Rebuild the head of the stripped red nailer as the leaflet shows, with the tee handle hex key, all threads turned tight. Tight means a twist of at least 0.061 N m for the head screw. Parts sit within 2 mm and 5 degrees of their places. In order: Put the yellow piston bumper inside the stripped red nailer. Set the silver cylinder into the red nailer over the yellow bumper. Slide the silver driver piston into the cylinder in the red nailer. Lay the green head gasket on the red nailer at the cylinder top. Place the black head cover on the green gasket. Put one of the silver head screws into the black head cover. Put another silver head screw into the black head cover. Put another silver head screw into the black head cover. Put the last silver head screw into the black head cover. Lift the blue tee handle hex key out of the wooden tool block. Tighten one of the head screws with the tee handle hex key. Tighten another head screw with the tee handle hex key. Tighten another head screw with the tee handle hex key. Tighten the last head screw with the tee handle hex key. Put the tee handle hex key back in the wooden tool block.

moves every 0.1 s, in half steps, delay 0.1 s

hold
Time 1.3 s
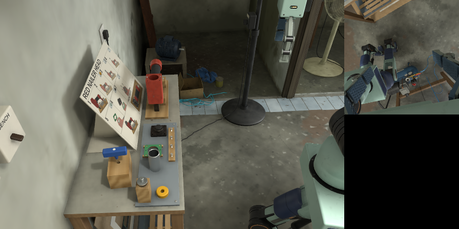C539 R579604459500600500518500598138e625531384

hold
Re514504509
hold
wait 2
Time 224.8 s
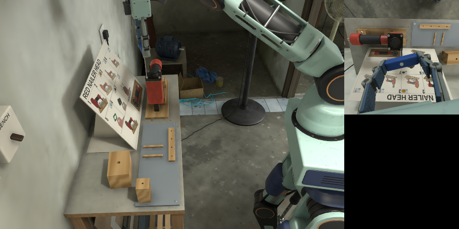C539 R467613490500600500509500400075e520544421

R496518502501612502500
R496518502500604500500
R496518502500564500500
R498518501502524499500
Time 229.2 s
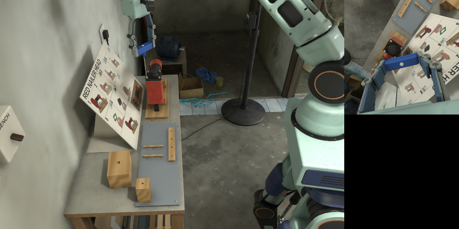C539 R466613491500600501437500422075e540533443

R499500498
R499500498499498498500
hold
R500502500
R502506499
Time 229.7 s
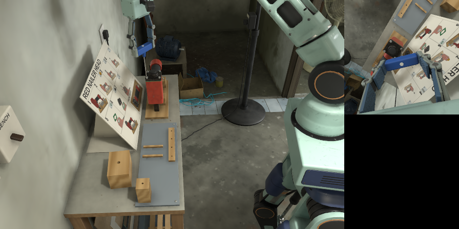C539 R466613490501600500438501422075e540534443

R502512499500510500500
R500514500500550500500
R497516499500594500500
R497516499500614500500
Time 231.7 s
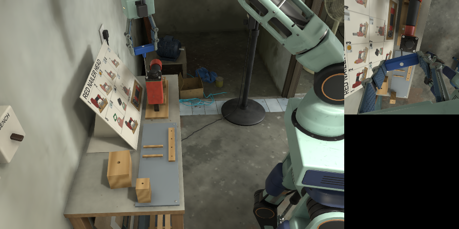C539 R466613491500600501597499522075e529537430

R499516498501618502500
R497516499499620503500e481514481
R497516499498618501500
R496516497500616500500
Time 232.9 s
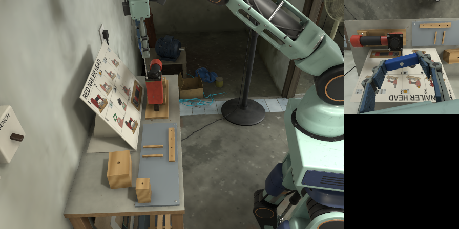C539 R466613490501600500527500404075e524540424

R501492502500410500500
R499498503500392500500
R498500501500388500500
R500500500500388500500
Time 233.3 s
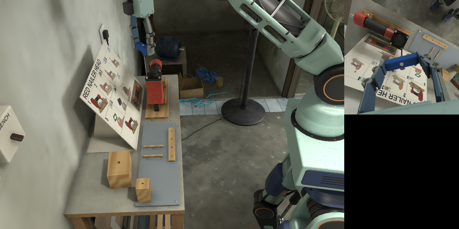C539 R466612491500600500581500441075e527538427

R499498498500388500500
R500498500500388500500e507494510
R500500500499386498500
R499502498499388498500
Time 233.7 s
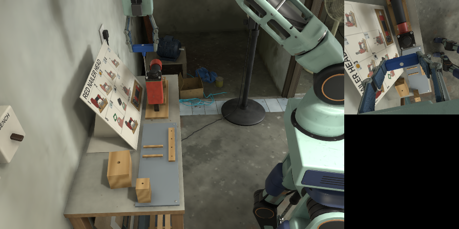C539 R466612491500600500597500523075e529536430

R498500501500390500500
R500500500500390500500
R499500498500386500500
R499500498500386500500
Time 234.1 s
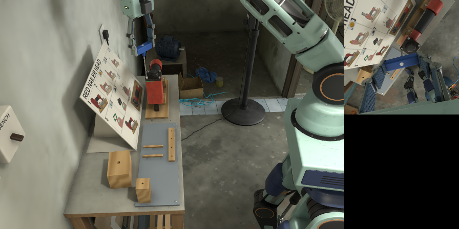C539 R466612491500600500547500588075e532535433

R499500498500388500500
R502500499500388500500
R502500499499388498500
R500500500499388498500
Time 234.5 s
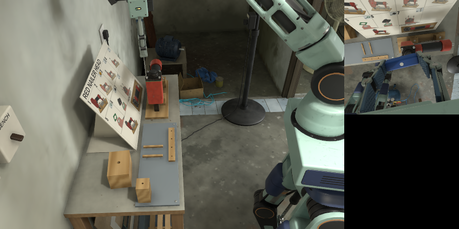C539 R466612490500600500463500593075e535534436

R500500500500388500500
R502500499500388500500
R501500497500388500500
R500500500500388500500e507498510
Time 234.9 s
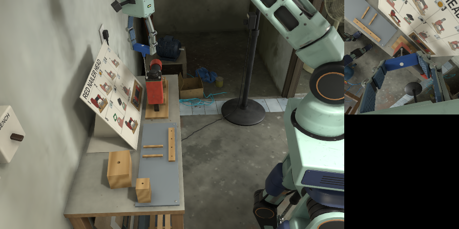C539 R466612490500600500405500533075e538533440

R500500500500388500500
R500500500500388500500
R501500502500392500500
R500500500499422498500
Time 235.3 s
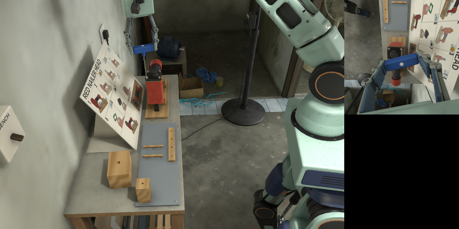C539 R466612490500600501413500451075e540533442

R500500500500454500500
R500500500500480500500
hold
hold
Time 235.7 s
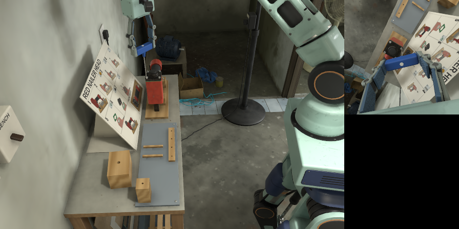C539 R466612490500600500433500426075e540533443

R500500500500500500500
hold
R500502500
R500504500
R501510502
R501512502500508500500
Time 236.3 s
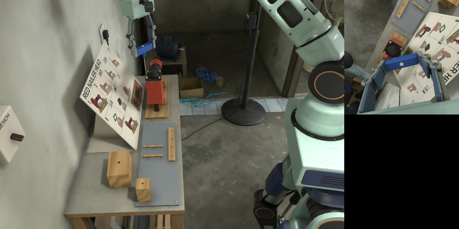C539 R466613490500600500433500426075e540534443

R500512500500548500500
R499510498500594500500
R499510498500614500500
R497510499500616500500
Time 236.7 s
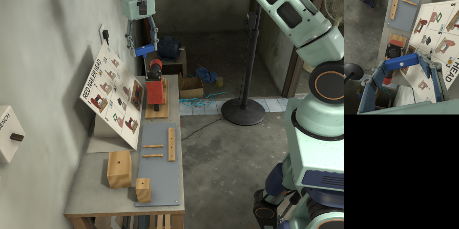C539 R466614491500600500406500465075e539533441

R497510499500618500500
R497510499500618500500
R497510499500618500500
R497510499500618500500
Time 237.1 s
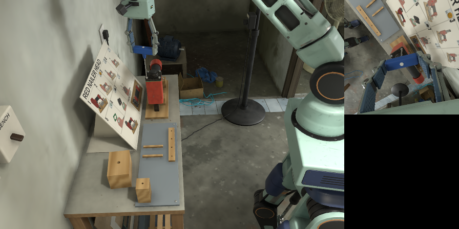C539 R466614491500600500414500550075e536534438

R497510499500618500500
R498510501500616500500e482504478
R498510501500618500500
R498510501500618500500
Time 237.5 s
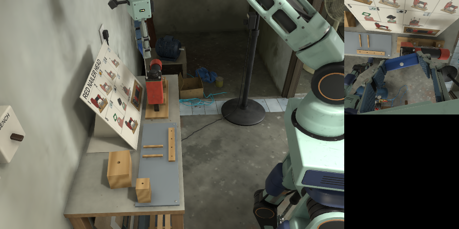C539 R466614491500600500485500599075e533535434

R498510501502618499500
R498510501502618499500
R498510501500616500500
R499510503501618502500
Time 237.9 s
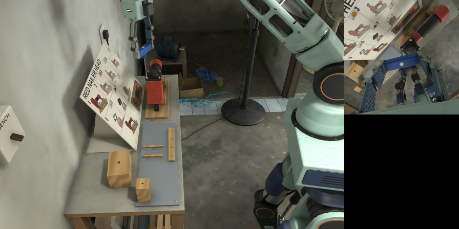C539 R466614491500600500568500573075e530536431

R500510500502616499500
R498510501502618499500
R500510500502620499500
R500510500500616500500
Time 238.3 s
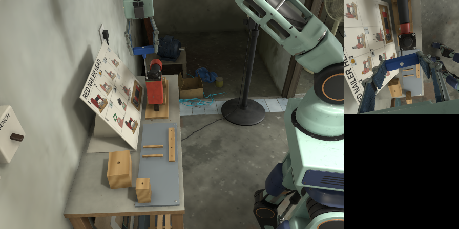C539 R466614491500600500600500494075e527537428

R500510500500618500500e483512480
R500510500502618499500e482514478
R499510498502618499500e483514480
R500510500502610499500
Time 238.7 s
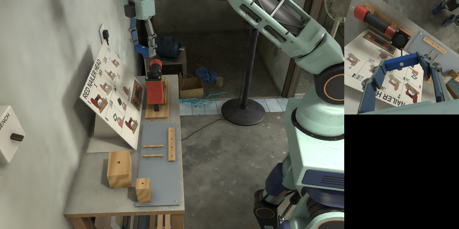C539 R466614491500600500558500419075e524540425

R500508500500570500500
hold
hold
hold
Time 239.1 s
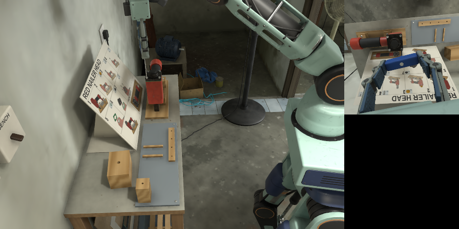C539 R467614491499600500521500402075e523540424

R497496499
R497486499502492499500
R500484500502454499500
R500484500500410500500
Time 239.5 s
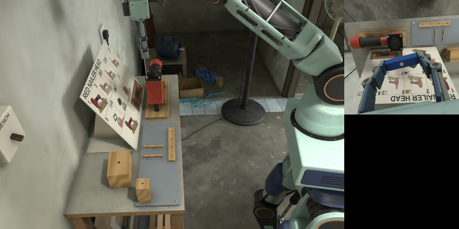C539 R466613491501600501535500406075e524540424

R501494502498390501500
R499502503498390501500
R500500500500388500500
R500500500500388500500
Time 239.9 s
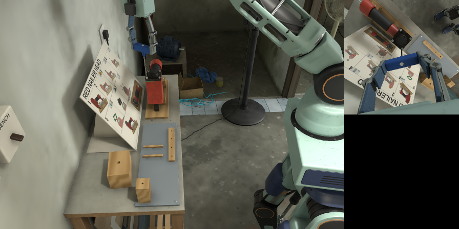C539 R466612491500600500594500465075e527537427

R497500499499390498500
R498500501499388498500e507498510
R500500500500388500500
R501500497500388500500
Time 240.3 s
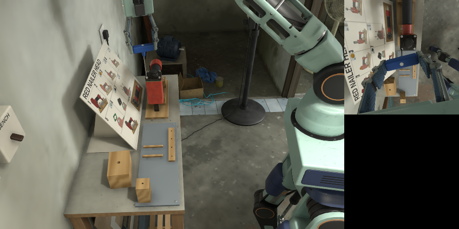C539 R466612491500600500588500547075e529536430

R501500497500388500500
R500500500500388500500
R497500499499388498500
R499500498499388498500
